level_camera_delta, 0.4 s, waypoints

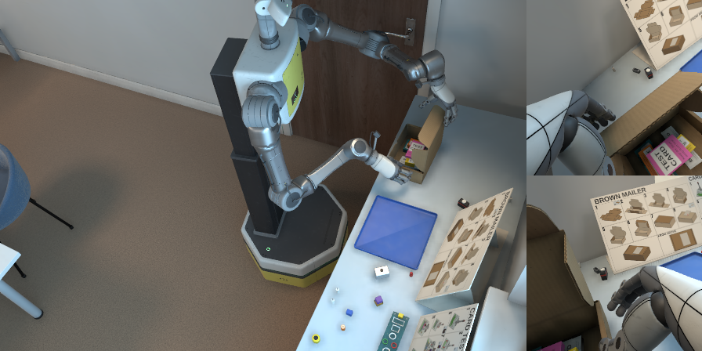R 307 1720 1268, 64 69 34, 45 2 -89, 39, tips 14 24 134, 25 79 135, 7 79 135, -12 79 131. L 437 1576 1414, -26 96 10, -77 -27 58, 103, tips 9 9 133, 25 -111 135, 7 -111 135, -11 -112 131. Base. Camera 2587, -12 79 60, 99 15 0

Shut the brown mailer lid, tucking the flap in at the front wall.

R499513501497500501518t497482502i500500500m500500500r500500500 L433512493502505488499t500499500i500501500m500501500r500501500 B500500500
